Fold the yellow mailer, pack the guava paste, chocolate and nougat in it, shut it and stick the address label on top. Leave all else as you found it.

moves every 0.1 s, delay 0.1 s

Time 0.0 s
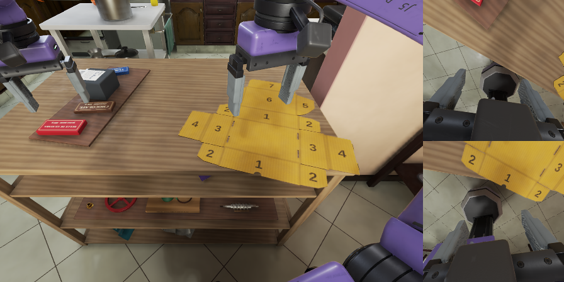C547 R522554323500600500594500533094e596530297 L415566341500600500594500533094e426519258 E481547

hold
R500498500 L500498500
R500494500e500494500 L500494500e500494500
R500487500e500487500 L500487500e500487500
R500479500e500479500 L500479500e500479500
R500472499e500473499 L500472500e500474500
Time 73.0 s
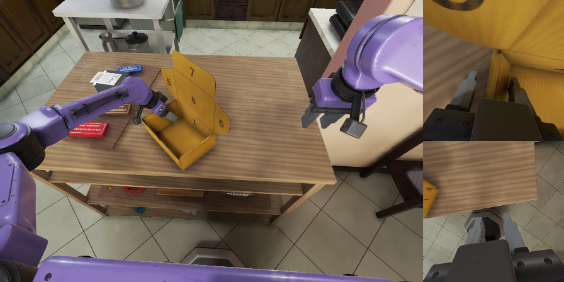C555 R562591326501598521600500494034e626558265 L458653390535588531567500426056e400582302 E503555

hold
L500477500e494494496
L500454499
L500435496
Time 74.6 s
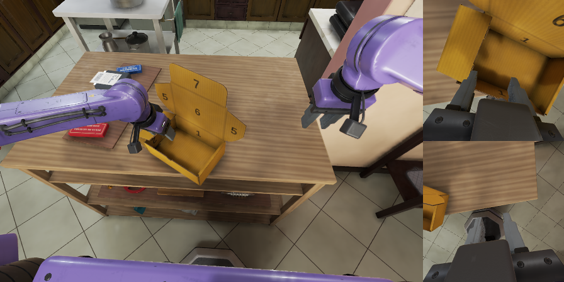C555 R562592326501598521600500494034e626558265 L462627342513595528594497467056e382563286 E503555

L506498428492478504500
L504499447494484503500
L502500469496490502500
hold
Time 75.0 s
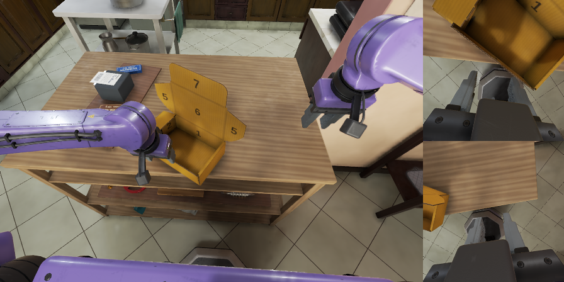C555 R562591326501598521600500494034e626558265 L464627320503597523600499490056e382559285 E503555

hold
hold
hold
R482510495502505499512 L492498510500504496528
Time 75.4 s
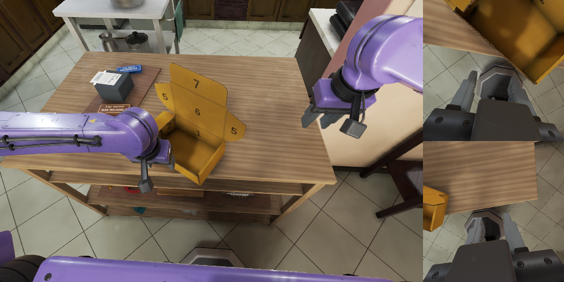C555 R562592326501598521600500494034e626558265 L464627317501598521600500494056e383558285 E503555

R463521490504509499500 L485497522500509491500
R447530485506513498500e480492531 L477496532500512487500
R440533484507514498500e473491538 L473497536500514485500
R439534483507514498500e464488543 L472496537500514484500
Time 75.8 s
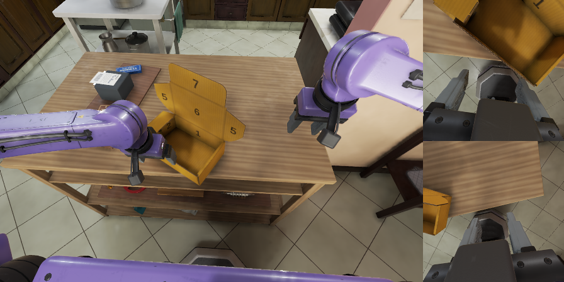C555 R553596324504597524599499487046e622556270 L460626322510597520599493487084e378561280 E503555

R441534483507514498500e455485546 L473496538500514484500
R442534484507515498500e447484547 L474495538500514484500
R441535488507515498500e438485547 L474495538500514485500
R441536499507515498500e432490545 L473495538501514485500
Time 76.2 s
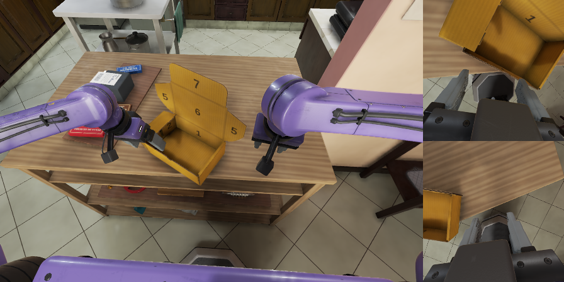C555 R535607319512595530596497471046e610552284 L452625334529594516593476473084e372567271 E503555

R443536511507514498500e429498541 L474496537501514485500
R449536525508514499500e431505534 L475496538501514484500
R454536535507514499500e436513528 L477498538500514484500
R462540540506512499500e444522523 L480502540500514485500
